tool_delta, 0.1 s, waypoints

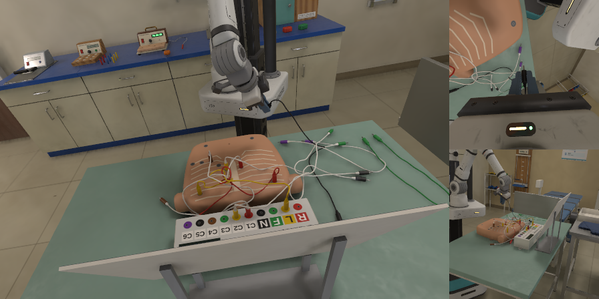R 75 387 685, 42 84 34, 3 -39 92, 11. Base. Camera 1374, -9 62 78, 99 14 0

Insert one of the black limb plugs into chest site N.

R549524496520476472489 B499500501
